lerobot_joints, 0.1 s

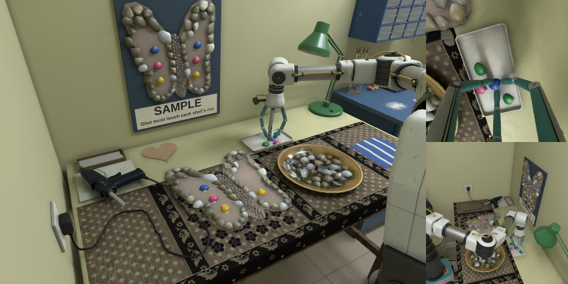R joints 82 55 -86 92 82 -83 97, 634 -367 16, 0 1 -100, 51 -86 -1, 23, tips 0 -18 199, 14 8 199, -17 10 200. Torso joints 275. Base. Camera 2 546 645, 63 -58 -52, -68 -74 0
{"j1.pos": 82.2, "j2.pos": 55.1, "j3.pos": -85.6, "j4.pos": 92.1, "j5.pos": 82.0, "j6.pos": -83.4, "j7.pos": 96.7, "grip.pos": 13, "thumb_x.pos": 0.0, "thumb_y.pos": -17.9, "thumb_z.pos": 199.5, "index_x.pos": 13.9, "index_y.pos": 8.0, "index_z.pos": 199.0, "middle_x.pos": -16.6, "middle_y.pos": 9.6, "middle_z.pos": 199.5, "t1.pos": 274.5, "forward.pos": 0.0, "left.pos": 0.0, "turn_left.pos": 0.0}

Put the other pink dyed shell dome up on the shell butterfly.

{"j1.pos": 82.5, "j2.pos": 54.7, "j3.pos": -85.8, "j4.pos": 91.1, "j5.pos": 82.2, "j6.pos": -83.5, "j7.pos": 83.1, "grip.pos": 12, "thumb_x.pos": 0.0, "thumb_y.pos": -17.9, "thumb_z.pos": 199.2, "index_x.pos": 14.9, "index_y.pos": 8.0, "index_z.pos": 199.0, "middle_x.pos": -15.6, "middle_y.pos": 8.7, "middle_z.pos": 199.4, "t1.pos": 274.4, "forward.pos": 0.0, "left.pos": -0.1, "turn_left.pos": 0.0}
